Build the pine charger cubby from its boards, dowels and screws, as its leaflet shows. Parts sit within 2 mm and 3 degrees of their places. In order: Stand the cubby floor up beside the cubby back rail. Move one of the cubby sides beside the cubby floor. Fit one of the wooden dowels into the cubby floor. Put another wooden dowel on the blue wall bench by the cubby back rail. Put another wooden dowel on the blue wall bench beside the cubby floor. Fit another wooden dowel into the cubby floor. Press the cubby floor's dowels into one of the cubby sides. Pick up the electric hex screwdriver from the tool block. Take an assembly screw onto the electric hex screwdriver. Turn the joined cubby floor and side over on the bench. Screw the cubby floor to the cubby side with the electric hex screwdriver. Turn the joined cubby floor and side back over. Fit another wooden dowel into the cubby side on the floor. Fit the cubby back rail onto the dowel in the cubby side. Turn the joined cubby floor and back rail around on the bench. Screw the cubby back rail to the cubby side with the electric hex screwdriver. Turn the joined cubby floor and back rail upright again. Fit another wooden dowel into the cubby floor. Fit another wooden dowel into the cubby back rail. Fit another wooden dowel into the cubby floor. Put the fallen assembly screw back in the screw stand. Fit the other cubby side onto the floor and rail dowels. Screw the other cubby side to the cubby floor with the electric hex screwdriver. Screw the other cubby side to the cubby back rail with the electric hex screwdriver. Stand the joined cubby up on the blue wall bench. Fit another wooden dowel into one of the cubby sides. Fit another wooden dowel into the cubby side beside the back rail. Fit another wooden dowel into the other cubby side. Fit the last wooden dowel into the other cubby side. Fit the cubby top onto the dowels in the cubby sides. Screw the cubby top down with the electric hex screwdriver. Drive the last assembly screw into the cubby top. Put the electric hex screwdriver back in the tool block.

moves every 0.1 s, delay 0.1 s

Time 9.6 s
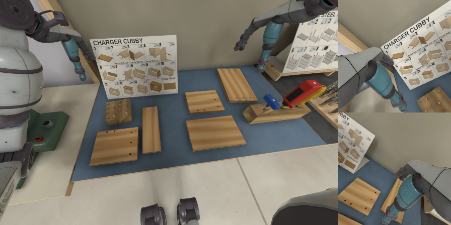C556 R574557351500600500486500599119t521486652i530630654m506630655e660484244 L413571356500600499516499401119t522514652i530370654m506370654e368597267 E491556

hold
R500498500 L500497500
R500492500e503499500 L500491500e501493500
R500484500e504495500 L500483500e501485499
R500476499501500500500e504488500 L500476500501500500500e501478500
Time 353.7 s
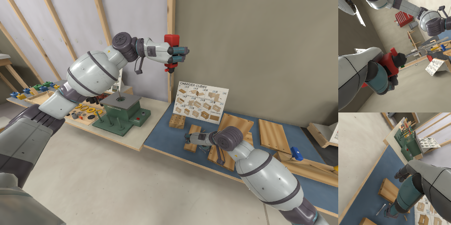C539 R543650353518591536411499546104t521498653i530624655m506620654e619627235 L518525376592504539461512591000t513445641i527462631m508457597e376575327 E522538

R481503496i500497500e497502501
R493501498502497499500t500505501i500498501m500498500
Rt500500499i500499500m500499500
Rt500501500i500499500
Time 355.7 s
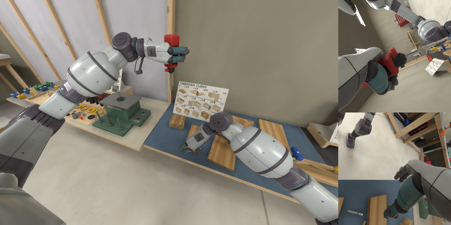C539 R534645350495589545414519452102t521497653i530619655m506619655e622609256 L518526376592504539461512591000t513445641i527462631m508457597e376575327 E522538

R500495501498481495500
R500495501498481495500
R501496502498481494500
R501496502498481494500
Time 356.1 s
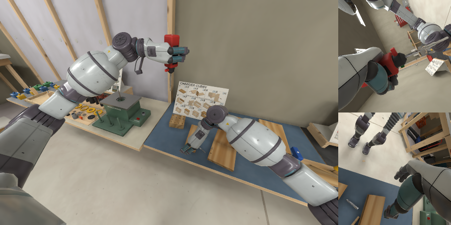C539 R534643350489591541432523430102t521497653i530619655m506619655e620603264 L518526376592504539461512591000t513445641i527462631m508457597e376575327 E522538

R501496503498482494500
R501497503498482495500
R502497505498481494500
R502498507498481494500
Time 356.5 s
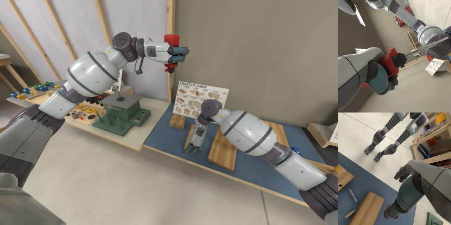C539 R535641351485592535455525414102t521497653i530619655m506619655e616598272 L518526376592504539461512591000t513445641i527462631m508457597e376575327 E522538

R502499509498481494500e491475523
R504502512498481495500e492469524
R506503516499481495500e491464525
R506505518498481495500e488462526
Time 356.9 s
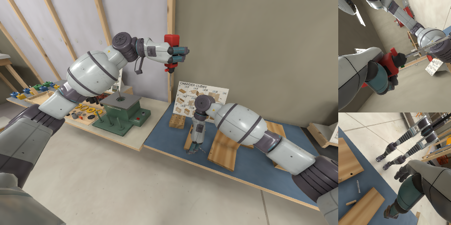C539 R536641354482595527482524405102t521497653i530619655m506619655e612588281 L518525376592504539461512591000t513445641i527462631m508457597e376575327 E522538

R507505520498482494500e485461526
R507505521499482494500e482466524
R507505520499481494500e480468522
R507506519499481495500e478476520
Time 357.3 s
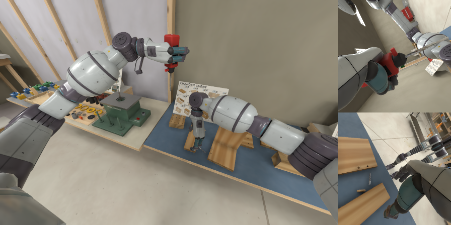C539 R539643362482596520510522403102t521497653i530619655m506619655e606574291 L518525376592504539461512591000t513445641i527462631m508457597e376575327 E522538

R507505520499481495500e477482517
R507506520499481494500e476480517
R507506520499481494500e475479517
R506506520499481494500
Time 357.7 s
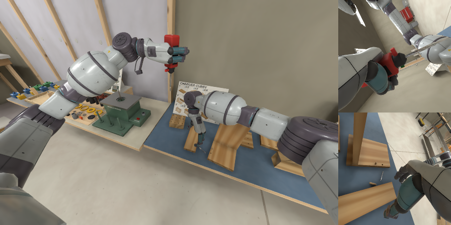C539 R542646370484598513537518409102t521497653i530619655m506619655e597565299 L518526376592504539461512591000t513445641i527462631m508457597e376576327 E522538

R506505520499481495500
R506506520500481495500
R507506520500481494500
R506506520499481494500
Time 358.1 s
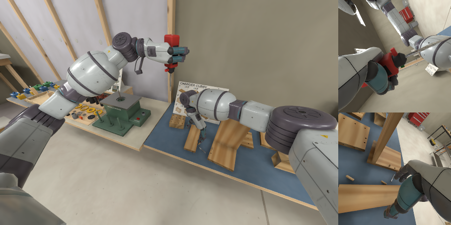C539 R545648378487599506562513422102t521497653i530619655m506619655e587560304 L518526376592504539461512591000t513445641i527462631m508457597e376575327 E522538

R505506520499481495500
R505506520500481495500
R506506519500481495500e485503504
R506508519500481494500e486513502
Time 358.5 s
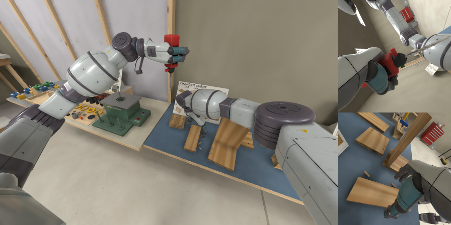C539 R548650386493600501581506442102t521497653i530619655m506619655e578559308 L518526376592504539461512591000t513445641i527462631m508457597e376575327 E522538

R505513518500482495500e489522500
R502522513500488497500e490528498
R501525506501494498500e493528497
R500519501e497519497
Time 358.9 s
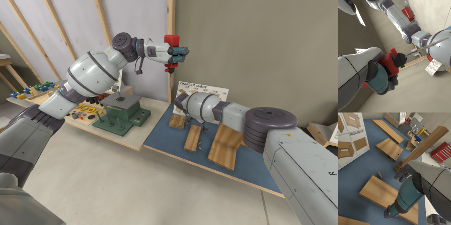C539 R551655393499600497593500462102t521497653i530619655m506619655e572566308 L518526376592504539461512591000t513445641i527462631m508457597e376575327 E522538

hold
hold
hold
R502508500500502500500e497510497
